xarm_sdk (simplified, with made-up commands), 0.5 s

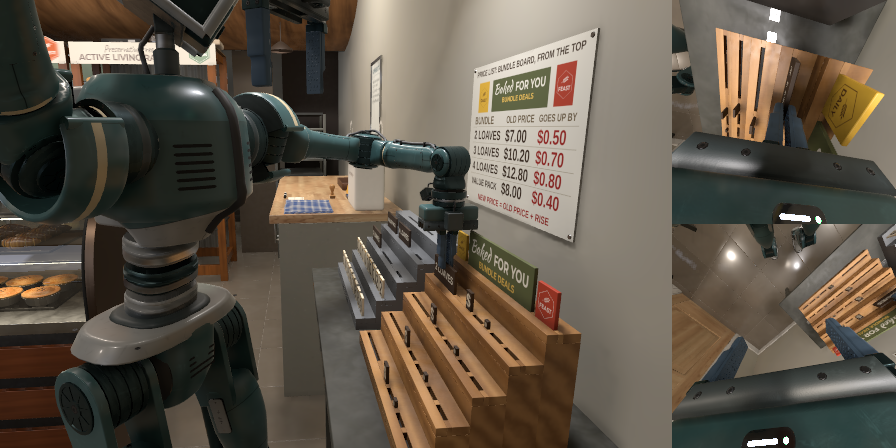R 300 -81 1343, 0 0 -100, 0 100 0, 110. L 413 344 1013, 1 0 -100, 87 50 0, 5. Base. Camera 571 -542 1288, -41 89 -22, 91 42 0
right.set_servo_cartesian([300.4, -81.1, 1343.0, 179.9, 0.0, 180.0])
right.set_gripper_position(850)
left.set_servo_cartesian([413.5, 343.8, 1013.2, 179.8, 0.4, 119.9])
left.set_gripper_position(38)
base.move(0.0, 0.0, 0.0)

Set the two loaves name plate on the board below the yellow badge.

right.set_servo_cartesian([301.1, -81.1, 1342.8, 179.9, 0.0, 180.0])
left.set_servo_cartesian([413.5, 343.8, 1012.2, 179.8, 0.4, 119.9])
left.set_gripper_position(169)
